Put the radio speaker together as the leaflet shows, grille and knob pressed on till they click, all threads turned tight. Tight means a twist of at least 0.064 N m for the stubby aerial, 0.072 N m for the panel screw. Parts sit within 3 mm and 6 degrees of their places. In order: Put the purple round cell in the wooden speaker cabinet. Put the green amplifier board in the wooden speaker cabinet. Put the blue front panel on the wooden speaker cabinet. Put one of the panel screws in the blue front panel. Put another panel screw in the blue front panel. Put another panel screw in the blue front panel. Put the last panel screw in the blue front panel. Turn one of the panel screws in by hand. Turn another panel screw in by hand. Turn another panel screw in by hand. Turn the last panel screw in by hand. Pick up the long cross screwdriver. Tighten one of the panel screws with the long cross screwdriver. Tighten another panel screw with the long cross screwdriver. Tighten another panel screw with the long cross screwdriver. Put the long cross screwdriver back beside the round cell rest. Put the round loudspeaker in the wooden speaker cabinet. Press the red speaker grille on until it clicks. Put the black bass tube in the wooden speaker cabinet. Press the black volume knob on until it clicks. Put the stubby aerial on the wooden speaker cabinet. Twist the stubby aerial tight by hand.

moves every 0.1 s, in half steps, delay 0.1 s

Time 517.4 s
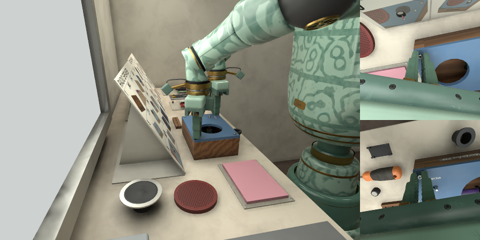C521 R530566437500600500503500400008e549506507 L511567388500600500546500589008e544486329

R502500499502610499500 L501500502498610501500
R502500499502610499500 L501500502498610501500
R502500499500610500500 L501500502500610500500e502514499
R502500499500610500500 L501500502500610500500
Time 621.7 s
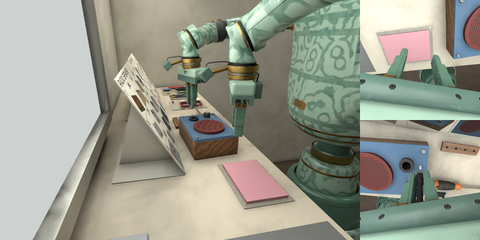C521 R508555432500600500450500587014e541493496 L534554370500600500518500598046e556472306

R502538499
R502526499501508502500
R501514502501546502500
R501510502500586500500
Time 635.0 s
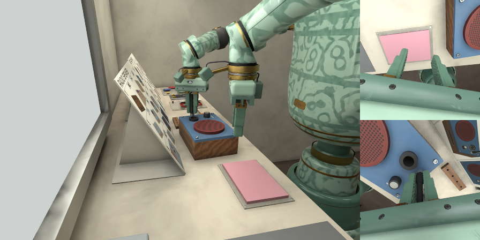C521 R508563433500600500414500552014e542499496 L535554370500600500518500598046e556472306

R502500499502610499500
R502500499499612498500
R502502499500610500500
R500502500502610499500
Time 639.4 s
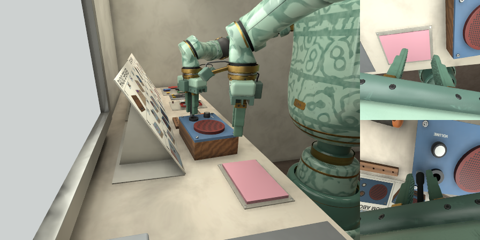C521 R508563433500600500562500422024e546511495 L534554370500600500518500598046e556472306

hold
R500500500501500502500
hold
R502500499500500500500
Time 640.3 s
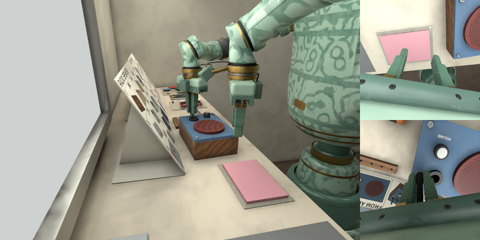C521 R508563433500600500565500424014e546511495 L534554370500600500518500598046e556472306

R500498500500546500500
R500498500500588500500
R500500500500606500500
R500500500500610500500
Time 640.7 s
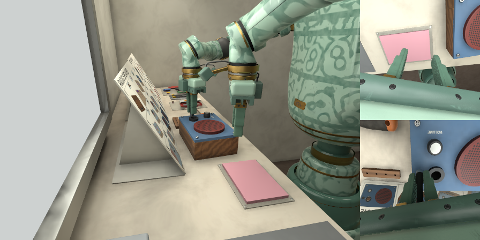C521 R508563433500600500536500407014e546511495 L535554370500600500518500598046e556472306

R502500499500610500500
R502500499499610498500
R502500499499610498500
R502500499502610499500
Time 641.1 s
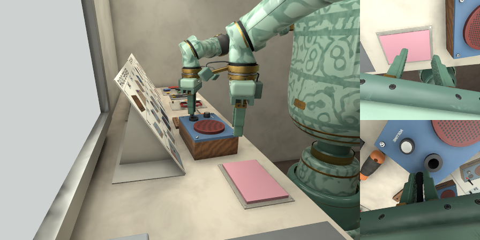C521 R508563433500600500456500410014e545507496 L534554370500600500518500598046e556472306

R502500499502610499500
R502500499499610498500
R502500499499610498500
R501500497502610499500
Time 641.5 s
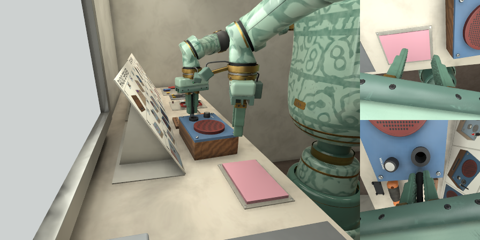C521 R508563433499600500404499472014e543503496 L535554370500600500518500598046e556472306

R501500497502612499500
R499500498499612498500
R499500498499610498500
R499500498500610500500e497490499
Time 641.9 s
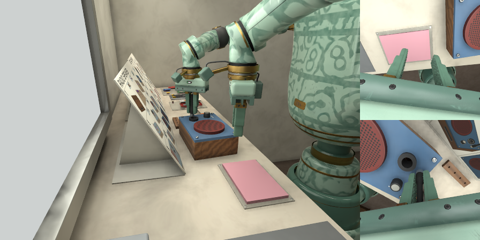C521 R508563433500600500421500561014e542498496 L535554370500600500518500598046e556472306

R499500498500610500500
R499500498500610500500
R500500500500610500500
R500500500500610500500
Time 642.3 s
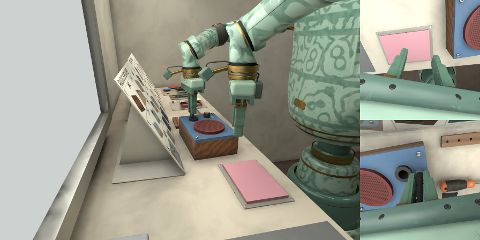C521 R508563433500600500491500600014e541495496 L535554370500600500518500598046e556472306

R500500500502610499500
R500500500502610499500
R500500500502610499500
R501500502502602499500
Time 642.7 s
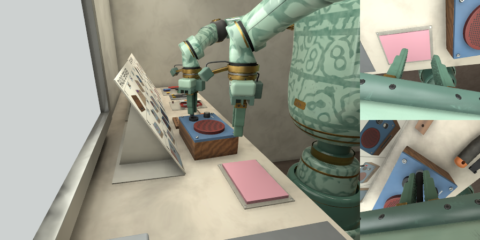C521 R508563433500600499559500580014e541492495 L535554370500600500518500598046e556472306

R501500502502564499500
R501500502502524499500
hold
hold
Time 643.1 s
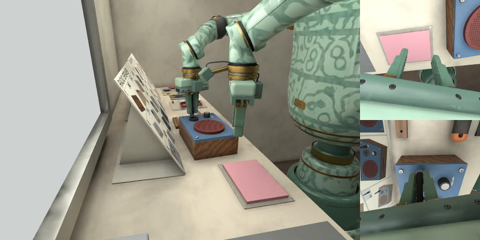C521 R508563432500600499591501542014e540489495 L535554370500600500518500598046e556472306

R501500502502500499510
hold
hold
hold
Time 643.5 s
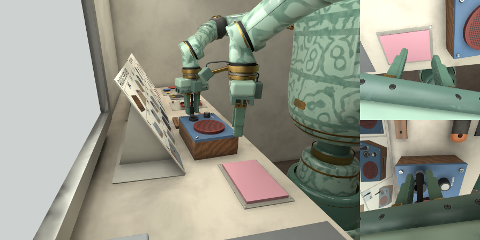C521 R508563433500600500591500542024e540489495 L534554370500600500518500598046e556472306

R502500499500492500500
R502500499500452500500
R500498500500412500500
R500498500498394501500
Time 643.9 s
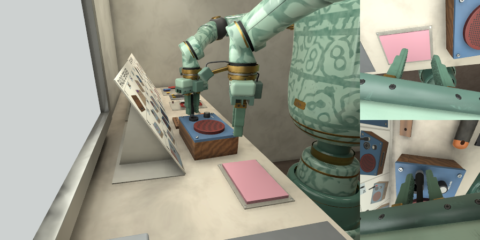C521 R508563433500600500578500563024e540490495 L534554370500600500518500598046e556472306

R500500500498390501500
R500500500500390500500
R500498500500390500500
R502498499500390500500
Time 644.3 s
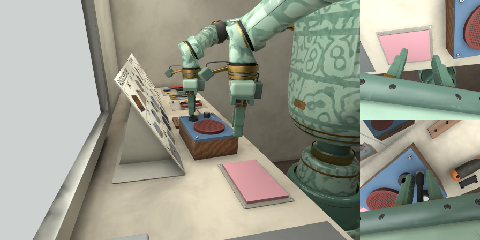C521 R508563433500600500496500600024e541495496 L534554370500600500518500598046e556472306

R501500502500390500500
R500500500498390501500
R500500500498390501500
R500500500500390500500
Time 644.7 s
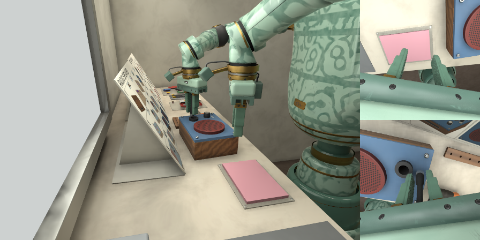C521 R508563433500600500431500572024e542498496 L534554370500600500518500598046e556472306

R502498499500390500500
R502498499498390501500
R501500502498390501500
R501500502501390502500
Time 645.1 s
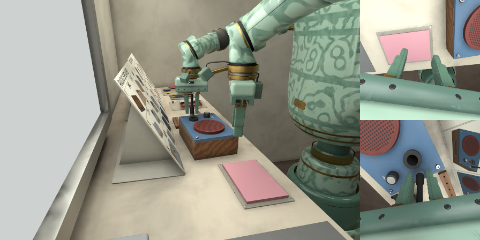C521 R508563433500600500401500488024e543503496 L534554370500600500518500598046e556472306

R500498500501390502500
R499498498500390500500
R502500499500390500500
R502500499498390501500e508524499
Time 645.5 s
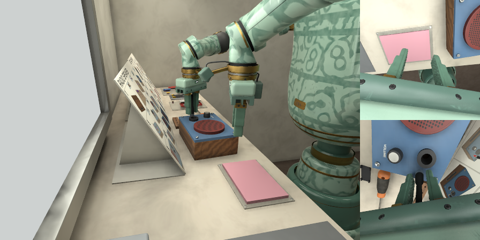C521 R508563433500600500434500425024e544505495 L534554370500600500518500598046e556472306

R500500500498390501500
R500498500498390501500
R500498500500390500500
R500498500501390502500
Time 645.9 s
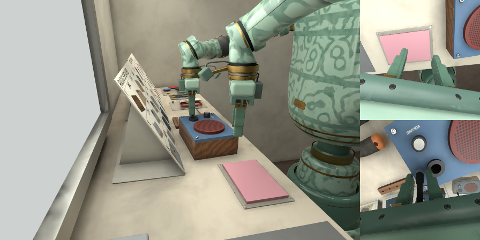C521 R508563433500600500521500402024e545510495 L534554370500600500518500598046e556472306

R502500499498398501500
R502500499498436501500
R501500502500476500500
hold
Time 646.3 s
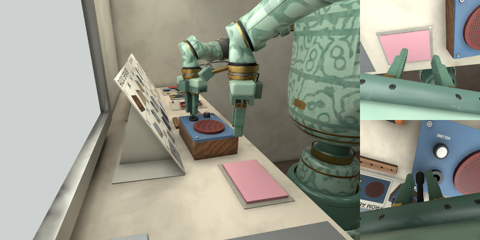C521 R508563433500600500565500424024e546512494 L534554370500600500518500598046e556472306

hold
R502498499500502500476
hold
hold
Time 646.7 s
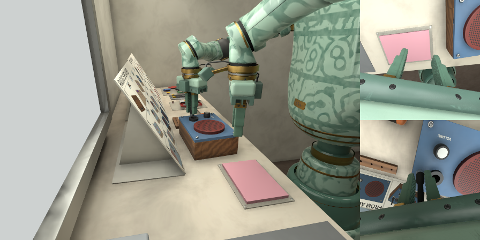C521 R508563433500600500565500424014e546512494 L534554370500600500518500598046e556472306

R500500500
R500500500501508502500
R500500500501546502500
R500500500500586500500
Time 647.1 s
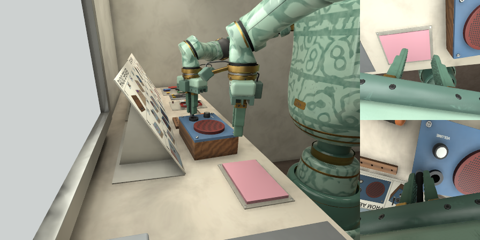C521 R508563433500600500553500415014e546511495 L535554370500600500518500598046e556472306

R500500500500606500500
R500500500502610499500
R502500499502610499500
R502500499502610499500
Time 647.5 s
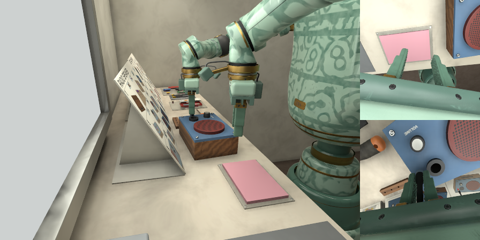C521 R508563433500600500475500403014e545508495 L535554370500600500518500598046e556472306

R501500497502610499500e497490499
R501500497502610499500
R501500497502610499500
R501500497500610500500
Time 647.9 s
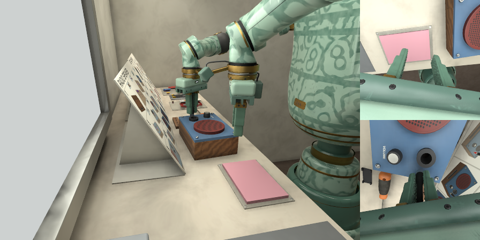C521 R508563433499600500417500444014e544506495 L535554370500600500518500598046e556472306

R501500497499610498500
R501500497499610498500
R501500497500610500500
R501500497500612500500
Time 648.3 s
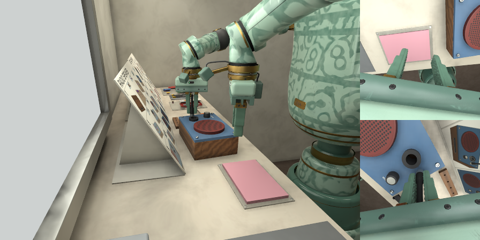C521 R508563433500600500406499533014e543501496 L535554370500600500518500598046e556472306

R499500498499612498500
R499500498499610498500
R499500498500610500500
R499500498500610500500
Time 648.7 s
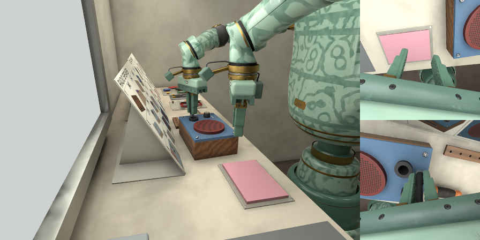C521 R508563433500600500452500588014e542498496 L535554370500600500518500598046e556472306

R499502498500610500500
R499502498500610500500
R499502498502610499500
R499502498502610499500
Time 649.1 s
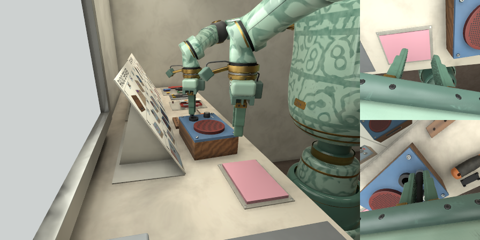C521 R508563433500600500542500591014e541493495 L535554370500600500518500598046e556472306

R500502500500610500500
R500502500500602500500
R500502500502564499500
R500502500502524499500
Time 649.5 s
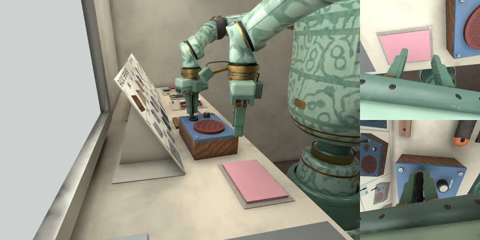C521 R508563433500600499589500546014e540490495 L535554370500600500518500598046e556472306

hold
hold
R500502500500498500510
hold
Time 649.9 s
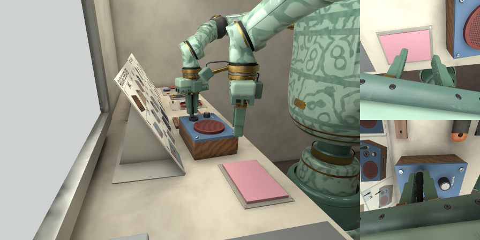C521 R508563433500600500591500542016e540489495 L535554370500600500518500598046e556472306

hold
hold
R503498501500492500500
R501498502500454500500
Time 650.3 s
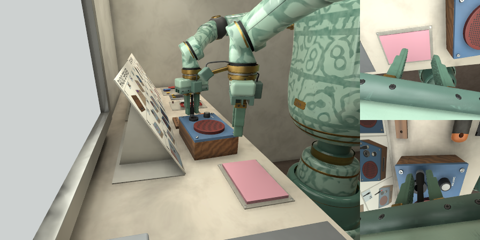C521 R508563433500600500590500543024e540489495 L534554370500600500518500598046e556472306

R500498500500414500500
R502498499500394500500
R502500499500390500500
R500500500498392501500
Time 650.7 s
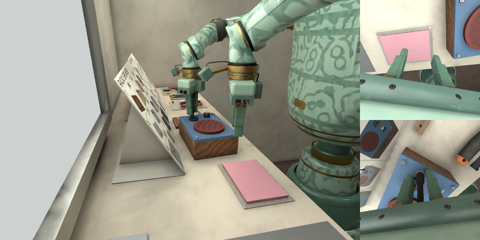C521 R508563433500600500538500593024e541493495 L534554370500600500518500598046e556472306

R500500500498392501500
R501500502500390500500
R501498502500390500500
R500498500500392500500
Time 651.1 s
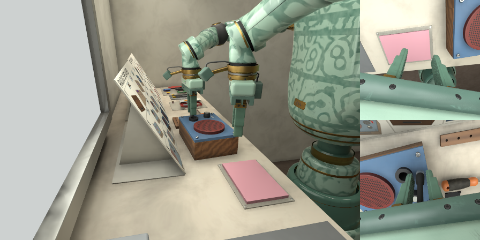C521 R508563433500600500467500594024e542496496 L534554370500600500518500598046e556472306

R500500500500392500500
R502500499498390501500
R502498499498390501500e507524501
R501498502500392500500
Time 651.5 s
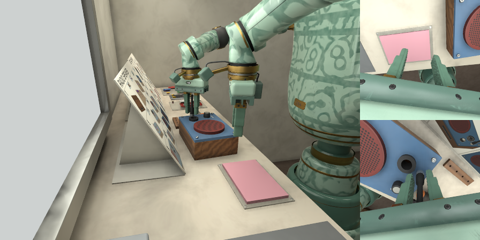C521 R508563433500600500405500531024e543501496 L534554370500600500518500598046e556472306

R500500500500392500500
R500500500498390501500
R500500500499390503500
R501500502499392503500
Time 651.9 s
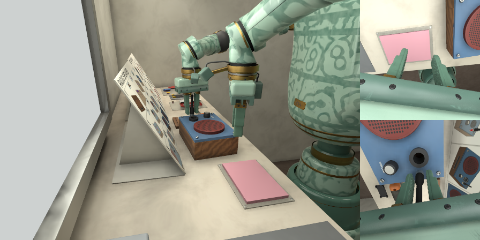C521 R508563433500600500413500451024e544505496 L534554370500600500518500598046e556472306

R502498499500392500500
R502498499500390500500
R500498500498390501500
R501500502498390501500
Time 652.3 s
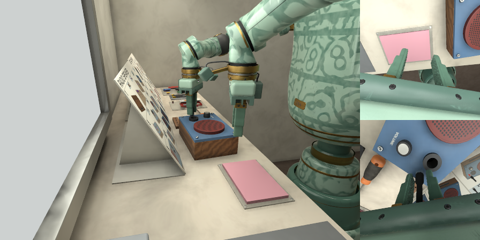C521 R508563433500600500477500403024e545508495 L534554370500600500518500598046e556472306

R502500499501392502500
R502498499501392502500
R500498500500398500500
R500500500498436501500
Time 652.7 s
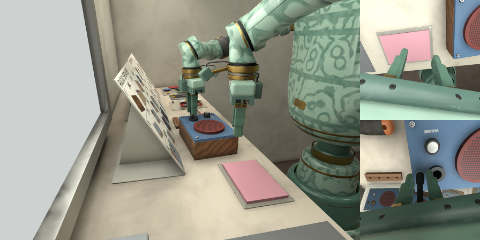C521 R508563433500600500554500416024e546511495 L534554370500600500518500598046e556472306

R500500500498478501500
R503500501500496500500
hold
R502498499500502500476
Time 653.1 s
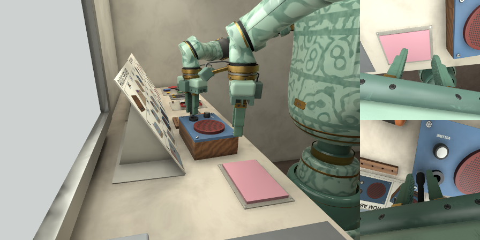C521 R508563433500600500562500422024e546511495 L534554370500600500518500598046e556472306

hold
R500500500500500500500
hold
R500500500500508500500
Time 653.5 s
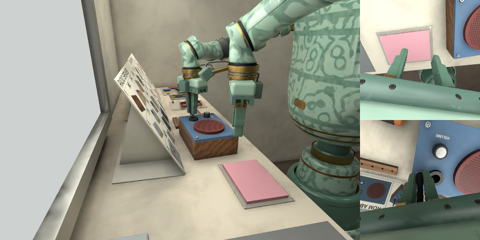C521 R508563433500600500562500421014e546511495 L535554370500600500518500598046e556472306

R500500500500546500500
R500500500502586499500
R500500500502604499500
R500500500500608500500e496492502
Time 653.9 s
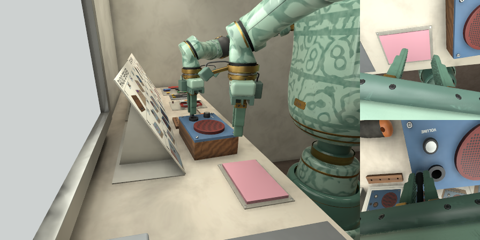C521 R508563433500600500523500403014e546510495 L535554370500600500518500598046e556472306

R500500500500610500500
R500500500502610499500
R500500500502610499500
R500500500502610499500
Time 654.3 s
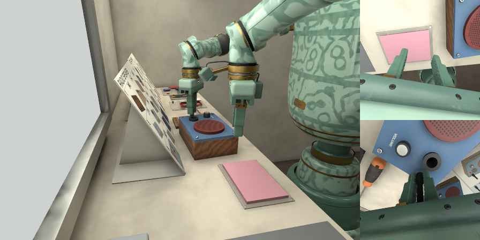C521 R508563433500600500444500417014e545507495 L535554370500600500518500598046e556472306

R502500499502608499500
R502500499502608499500
R502500499501610497500
R502500499499610498500
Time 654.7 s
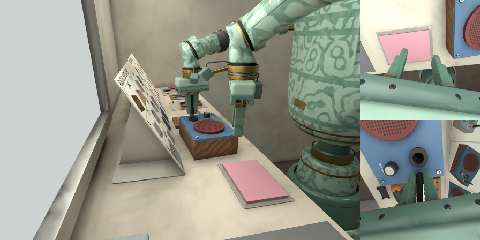C521 R508563433499600500401500485014e544503496 L534554370500600500518500598046e556472306

R502500499499608498500
R502500499499608498500
R502500499499610498500
R502500499501610497500
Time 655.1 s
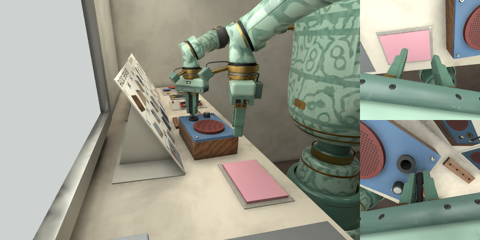C521 R508563433499600500421500562014e542500496 L535554370500600500518500598046e556472306

R502500499501610497500
R502500499500610500500
R502500499500608500500e498492501
R502500499500610500500
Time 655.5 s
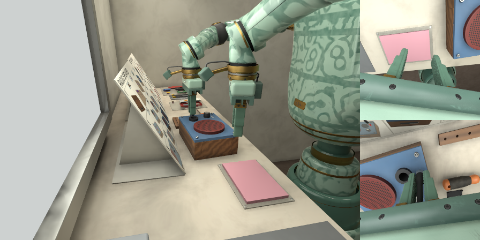C521 R508563433500600500502500600015e541495496 L534554370500600500518500598046e556472306

R500502500500612500500
R500502500502612499500
R501500502502610499500
R501500502500604500500
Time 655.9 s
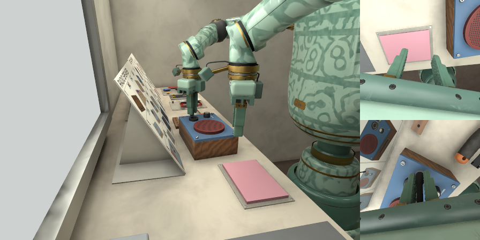C521 R508563433500600500567500574015e541493495 L535554370500600500518500598046e556472306

R501502502500566500500
hold
hold
R501500502500502500500
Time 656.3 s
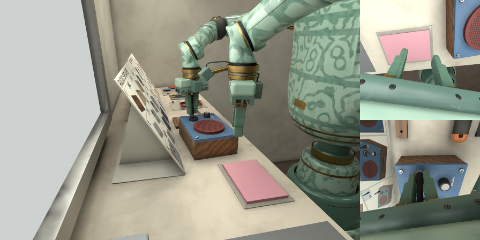C521 R508563433500600500590500543014e540490495 L535554370500600500518500598046e556472306

hold
R501500502502502499510
hold
R503500501500500500500
hold
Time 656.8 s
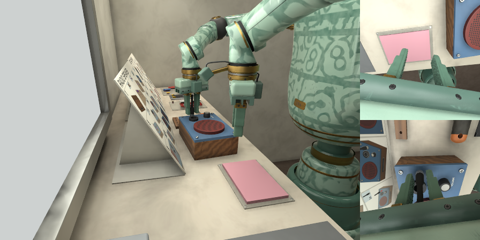C521 R508563433500600500591500542024e540490495 L534554370500600500518500598046e556472306

R500500500500492500500
R500498500500454500500
R502494499498420501500
R500472500498440501500
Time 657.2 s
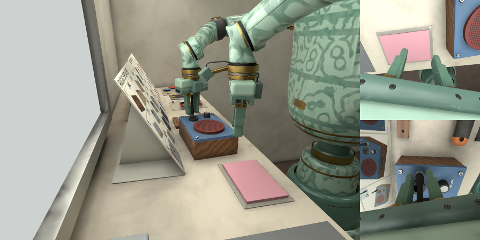C521 R508563433500600500583500555024e540491495 L534554370500600500518500598046e556472306

R500442500500478500500
R500418500
R502408504500498500500
R509428522500488500500
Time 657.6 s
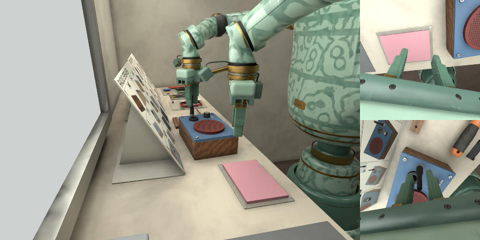C521 R508550433500600500565500576024e540482497 L534554370500600500518500598046e556472306

R520460544502478499500
R529498566502474499500
R533528579500474500500
R535544579499476498500
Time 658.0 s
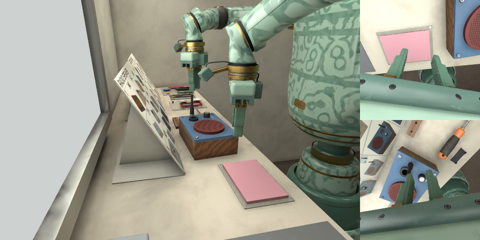C521 R512543441500600500554500584024e544480506 L534554370500600500518499598046e556472306

R531544569500478500500
R523538551500480500500
R516532533500480500500
R507518517502488499500
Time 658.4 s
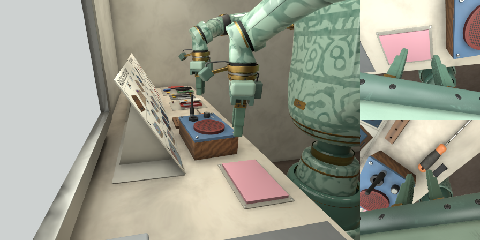C521 R518552456500600500539501592024e552486520 L535554370500600500518500598046e556472306

hold
hold
hold
R502500499
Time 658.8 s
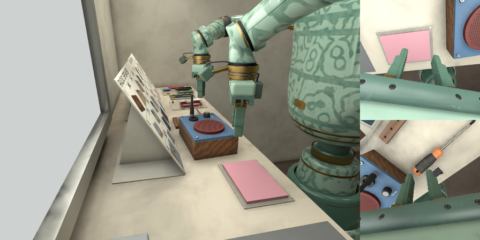C521 R519555458500600500534500594024e553488521 L534554370500600500518500598046e556472306

hold
hold
hold
hold
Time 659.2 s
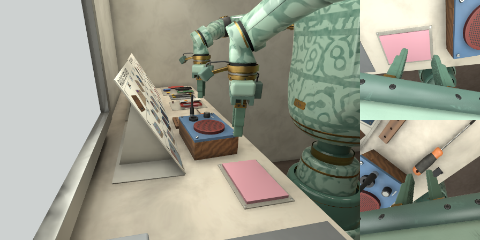C521 R519555458500600500534500594024e553488521 L534554370500600500518500598046e556472306

hold
hold
